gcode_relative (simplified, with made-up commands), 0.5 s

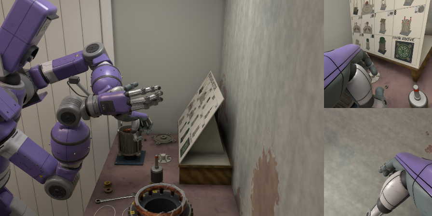R 545 -237 489, 83 53 17, 52 -85 10, 96, tips 15 -12 123, 21 106 124, 4 106 125, -13 107 122. L 545 15 207, 24 -7 -97, -64 -76 -11, 17, tips 17 -23 107, 18 -67 108, 6 -44 74, -10 -40 66. Base. Camera 525 -1099 747, 7 93 -35, 100 -8 0

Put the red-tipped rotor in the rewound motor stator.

T2 G91 G1 X11.2 Y-33.8 Z-1.6 A-1.5 B-2.5 C-4.4 S11.9
T2 M100 (thumb) 1.1 -4.8 -0.8
T2 M100 (index) 0.5 3.1 -1.1
T2 M100 (middle) 0.0 1.1 -0.2
T2 M100 (ring) -0.8 -0.6 -1.5
